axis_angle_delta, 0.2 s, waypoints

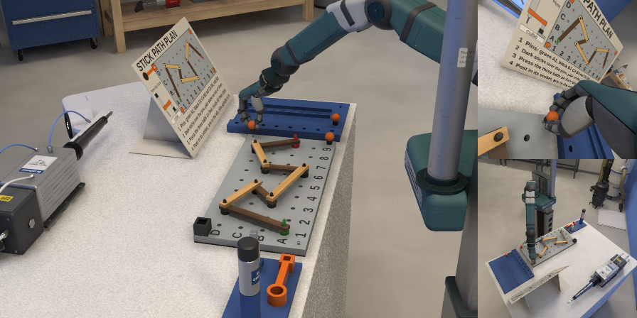R 559 536 965, 0 0 -100, 70 72 0, 17, tips 15 29 124, 24 61 125, 6 61 125. Base. Camera -1090 468 1774, 87 6 -49, 5 -100 -4

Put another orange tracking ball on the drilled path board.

position: 0.1 0.0 -0.2; rotation: -0.45 -0.65 -0.61 0.1; gripper: 0.2; thumb: 0.3 2.3 -0.7; index: -0.2 -1.3 -0.4; middle: -0.1 -1.1 -0.5
base: 0.0 0.0 0.0
